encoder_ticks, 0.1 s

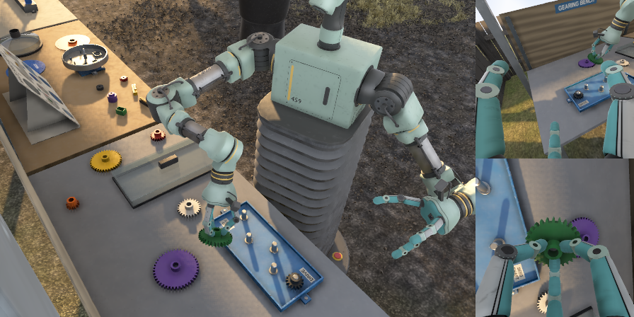R joints 79 25 -85 107 -151 98 -68, 548 -41 122, 40 14 -91, 49 -87 8, 21, tips 0 -21 145, 15 8 144, -15 9 145. L joints -5 40 47 124 -106 90 -127, 407 380 275, 76 -61 -21, -54 -78 31, 142, tips 0 82 147, 71 -41 147, -71 -41 147. Torso joints 408. Base. Camera 1110 375 1042, -62 -39 -68, -55 84 2
2947,2333,1080,3262,325,3159,1275,21,0,-21,145,15,8,144,-15,9,145,1990,2504,2586,3462,836,3067,598,142,0,82,147,71,-41,147,-71,-41,147,408,0,0,2048

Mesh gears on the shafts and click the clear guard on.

2965,2203,1077,3154,400,3192,1275,7,0,-6,138,-4,-2,132,4,-3,133,1991,2504,2586,3462,837,3067,598,142,0,82,147,71,-41,147,-71,-41,147,407,0,0,2048
